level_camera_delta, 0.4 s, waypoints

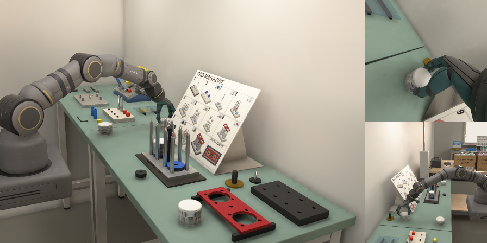R -62 449 1512, 0 100 0, 74 0 68, 51, tips 13 7 105, 20 71 106, 5 71 105. Base. Camera 1340, 1 29 96, 100 -3 0

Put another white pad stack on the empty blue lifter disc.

R502407487500504500485t501512500i500494500m500493499
